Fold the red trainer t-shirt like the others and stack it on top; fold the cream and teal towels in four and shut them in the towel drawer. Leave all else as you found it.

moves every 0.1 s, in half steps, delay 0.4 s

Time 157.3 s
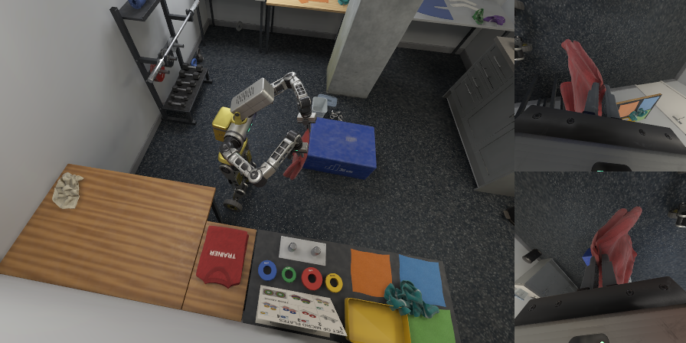C561 R575785434538593505412534532008e506762385 L592785482528593477588466468008e566751564

B523498427
L498500499500502500500 B523498424
B524498421
B525498419
B526498417
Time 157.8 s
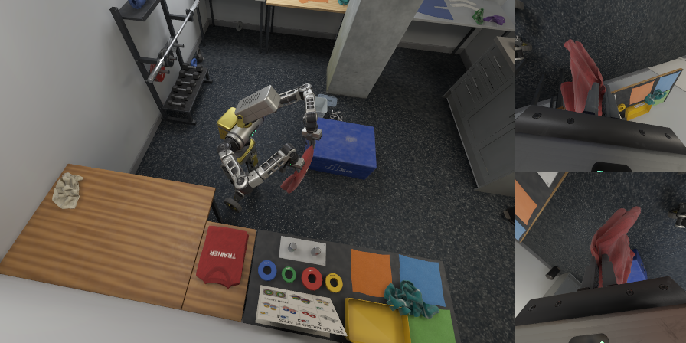C561 R566785406538593496422534552008e488763375 L594785449522593471578466448008e588751534

B526498416
B526498416
B526498416
B526498416
B525498417
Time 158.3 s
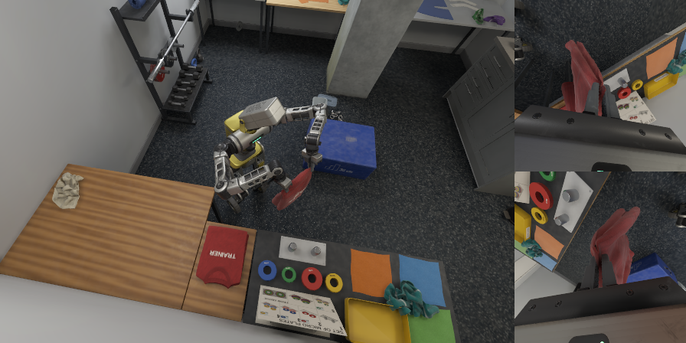C561 R546785375535593485441534573008e462763369 L585785407512593466559466427008e605751491

B525498419
L499498502 B524498421
B523499424
B522499427
B522499431
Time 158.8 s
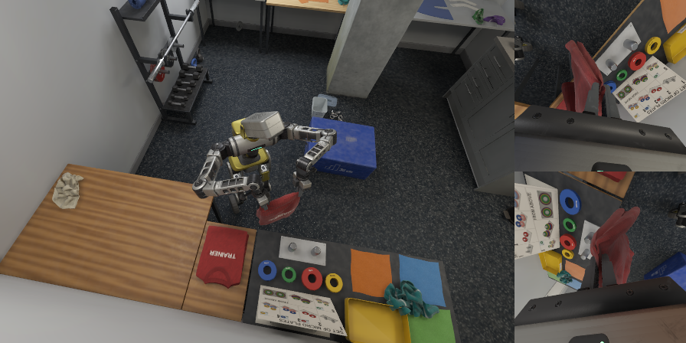C561 R515785351528593475467534588008e434763371 L563785368500593464533466412007e608751442

B521498435
B519499439
B517499444
R502498501 B515499449
B514499455
